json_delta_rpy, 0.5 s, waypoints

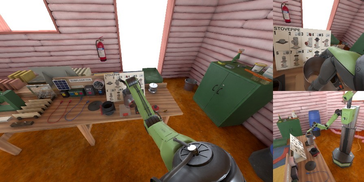R 674 -338 232, 29 23 -93, 54 -84 -4, 96, tips 15 -13 122, 21 104 125, 4 97 126, -12 96 121. Base. Head -34 38. Camera 123 -49 729, 65 -44 -62, -56 -83 0

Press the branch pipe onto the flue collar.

{"arm": {"position": {"x": -37.2, "y": -110.4, "z": 0.5}, "rotation": {"roll": 0.7, "pitch": -2.0, "yaw": -19.7}, "grip": 0.87, "thumb": {"thumb_x": 0.1, "thumb_y": 38.0, "thumb_z": 2.0}, "index": {"index_x": 0.0, "index_y": -36.0, "index_z": 4.0}, "middle": {"middle_x": 0.1, "middle_y": -19.8, "middle_z": -1.0}, "ring": {"ring_x": 0.0, "ring_y": 0.2, "ring_z": 0.0}}}
